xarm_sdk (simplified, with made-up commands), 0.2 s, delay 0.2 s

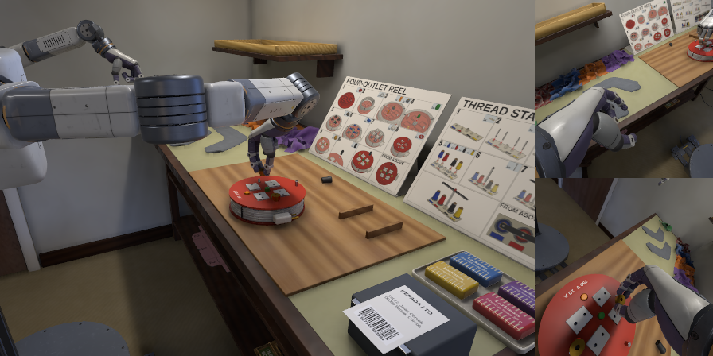R 592 -254 897, 0 0 -100, -11 99 0, 15, tips 15 30 124, 24 60 125, 6 61 125, -10 42 57, -21 41 52. L 423 360 1030, -10 -36 -93, -97 23 2, 27, tips 15 -14 124, 21 -77 125, 6 -34 76, -9 -32 67, -20 -34 61. Base. Camera 162 -966 1225, 49 78 -39, 85 -53 0
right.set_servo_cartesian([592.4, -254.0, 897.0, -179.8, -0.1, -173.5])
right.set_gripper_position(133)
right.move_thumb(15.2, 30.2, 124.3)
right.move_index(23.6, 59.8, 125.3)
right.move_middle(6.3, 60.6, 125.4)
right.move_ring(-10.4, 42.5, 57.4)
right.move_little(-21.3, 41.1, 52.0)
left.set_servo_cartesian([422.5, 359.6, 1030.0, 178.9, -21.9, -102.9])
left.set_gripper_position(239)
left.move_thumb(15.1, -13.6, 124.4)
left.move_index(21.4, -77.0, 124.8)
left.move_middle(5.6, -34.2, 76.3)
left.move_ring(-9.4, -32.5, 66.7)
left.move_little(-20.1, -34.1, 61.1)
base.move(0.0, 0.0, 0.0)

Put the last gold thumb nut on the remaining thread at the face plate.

right.set_servo_cartesian([591.5, -235.1, 884.9, -180.2, 0.0, -170.2])
right.set_gripper_position(0)
right.move_thumb(14.2, 36.2, 122.3)
right.move_index(23.1, 57.3, 124.6)
right.move_middle(6.1, 57.5, 123.8)
right.move_ring(-10.7, 42.8, 57.2)
right.move_little(-20.9, 41.1, 52.0)
left.set_servo_cartesian([422.1, 359.6, 1029.8, 178.9, -22.0, -102.9])
left.set_gripper_position(238)
left.move_thumb(15.3, -13.6, 124.4)
left.move_index(21.4, -76.8, 124.8)
left.move_middle(5.6, -33.9, 76.5)
left.move_ring(-8.9, -32.3, 67.2)
left.move_little(-18.8, -33.8, 61.7)
